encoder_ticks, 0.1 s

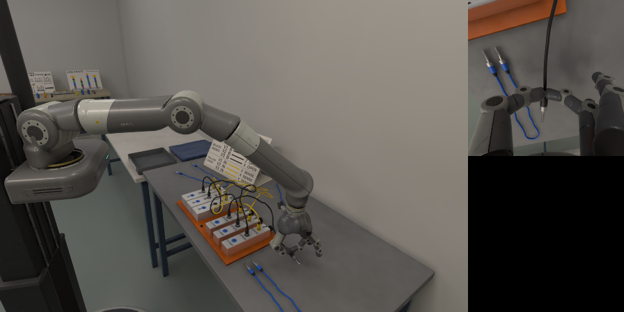R joints 14 76 1 52 -16 58 -34, 767 -167 940, 3 1 -100, 100 8 3, 0, tips 0 -14 158, 30 95 176, 0 8 161, -30 94 176. Torso joints 992. Base. Camera 402 -811 1619, 21 89 -41, 98 -22 3
2208,2918,2059,2639,1868,2710,1665,0,0,-14,158,30,95,176,0,8,161,-30,94,176,992,0,0,2048

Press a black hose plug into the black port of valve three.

2202,2915,2055,2638,1868,2715,1673,0,0,3,147,30,95,176,0,-18,141,-30,94,176,992,0,0,2048
